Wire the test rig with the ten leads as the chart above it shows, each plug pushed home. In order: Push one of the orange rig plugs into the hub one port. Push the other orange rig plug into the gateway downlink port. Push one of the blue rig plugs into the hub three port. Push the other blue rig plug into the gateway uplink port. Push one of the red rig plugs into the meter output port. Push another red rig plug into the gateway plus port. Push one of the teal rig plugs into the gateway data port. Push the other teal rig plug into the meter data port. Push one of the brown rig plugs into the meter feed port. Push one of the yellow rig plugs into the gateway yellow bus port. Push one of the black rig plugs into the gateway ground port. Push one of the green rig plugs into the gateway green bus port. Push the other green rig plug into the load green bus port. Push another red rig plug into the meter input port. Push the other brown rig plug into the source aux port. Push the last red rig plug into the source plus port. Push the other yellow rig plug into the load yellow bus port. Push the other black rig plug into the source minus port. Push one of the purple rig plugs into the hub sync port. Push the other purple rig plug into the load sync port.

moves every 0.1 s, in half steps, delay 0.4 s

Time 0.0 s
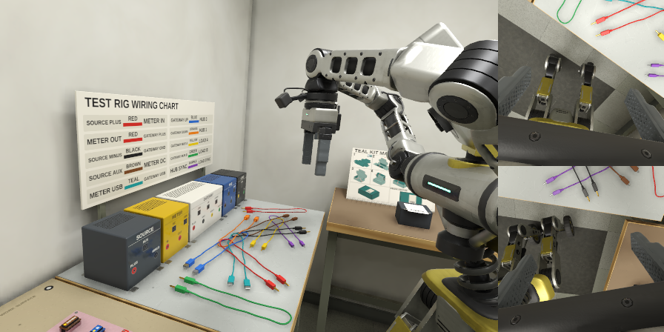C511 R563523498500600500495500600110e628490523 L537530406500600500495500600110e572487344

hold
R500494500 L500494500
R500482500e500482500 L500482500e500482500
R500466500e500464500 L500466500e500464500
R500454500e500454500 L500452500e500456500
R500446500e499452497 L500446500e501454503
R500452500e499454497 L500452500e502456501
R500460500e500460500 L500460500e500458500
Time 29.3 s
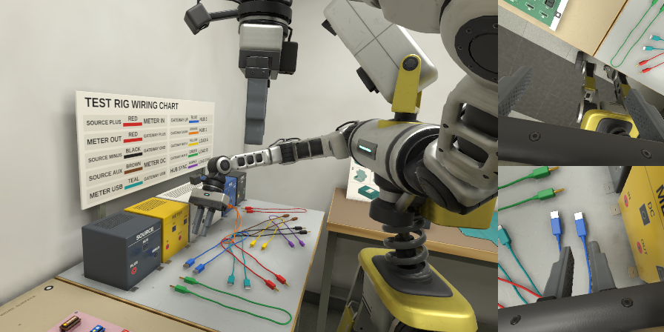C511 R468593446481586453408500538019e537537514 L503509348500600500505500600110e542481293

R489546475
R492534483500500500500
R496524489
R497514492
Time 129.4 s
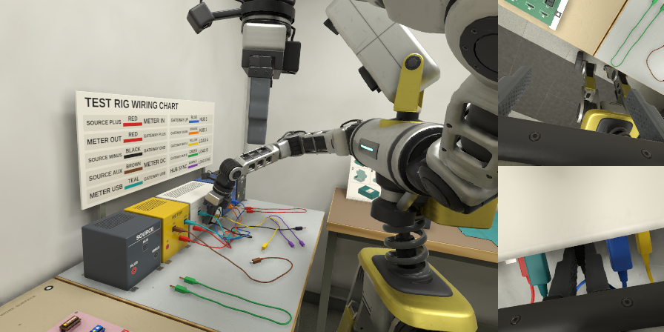C511 R468601490464592512532500595011e544530522 L504509348500600500505500600110e542481293

hold
R500498500499500502510
R500498500499500502505
hold
hold
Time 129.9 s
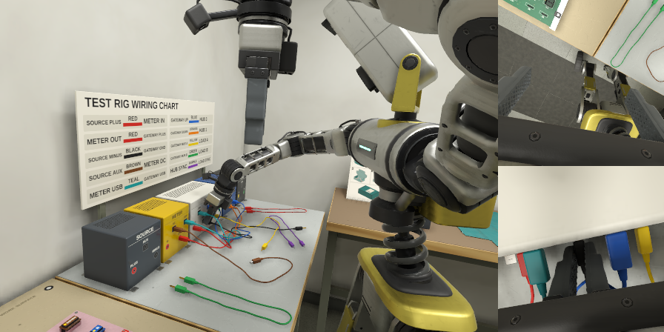C511 R468601490462592513532500595011e545530522 L503509348500600500505500600110e542481293

R503498499
R505480498
R508456497
R513434495
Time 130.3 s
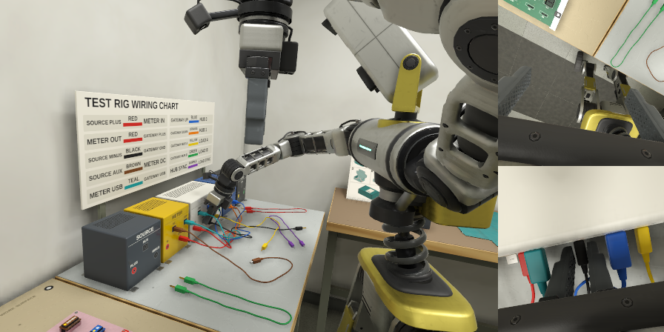C511 R468601490461591512532501595016e546530523 L503509348500600500505500600110e542481293

R516424485
R515436454502500501500e488478497
R512460417e463488480
R509484396501502503500
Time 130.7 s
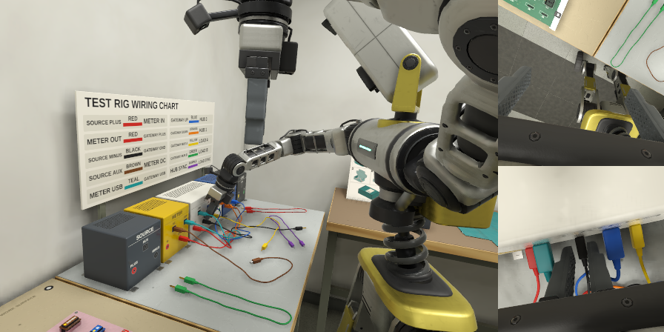C511 R469594489461591512532501595016e547529524 L503509348500600500505500600110e542481293

R507500391503502504500
R507504391503502504500
R506504388500500504500e433512436
R506504388500500504500
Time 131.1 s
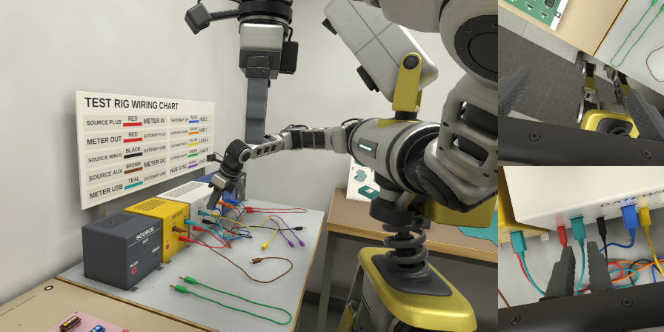C511 R472582477460591513533501595016e545525523 L503509348500600500505500600110e542481293

R505504390503502504500
R507504391503502504500
R507506391500500504500
R507508395500500504500e459514408
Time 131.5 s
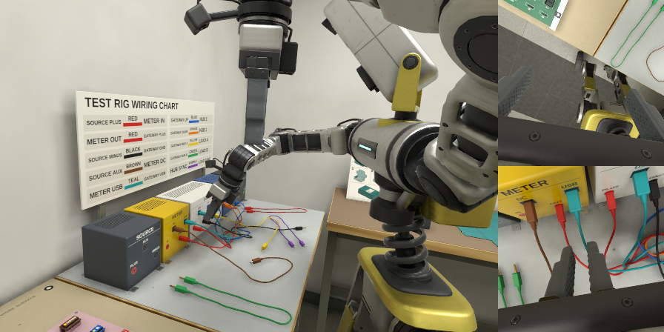C511 R474583452458589515533500594016e530528511 L503509348500600500505500600110e542481293

R508514402500500504500e467512410
R510526423502500505500e481518427
R511536448e491522447
R511534472
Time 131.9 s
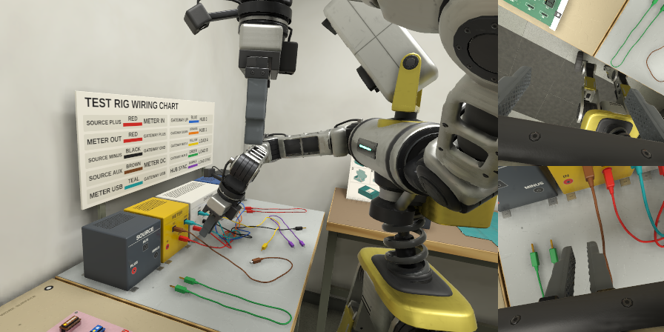C511 R475584428455588516535500594016e518532492 L503509348500600500505500600110e542481293

R508526488
R506516496
hold
hold
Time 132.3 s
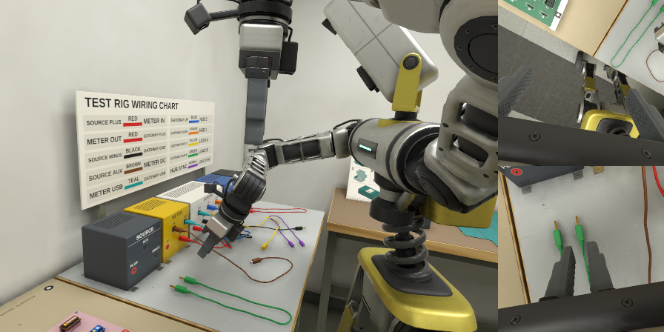C511 R477590413453586518535500594016e513536476 L503509348500600500505500600110e542481293

hold
R487518505500502500503
R476540509
R471554511
R471556511
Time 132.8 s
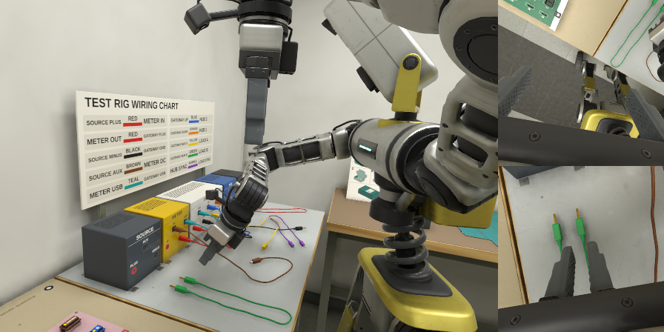C511 R479593413453586517535500594016e513538474 L503509348500600500505500600110e542481293

R473548510
R479540508e504508497
R484528506
R489518504
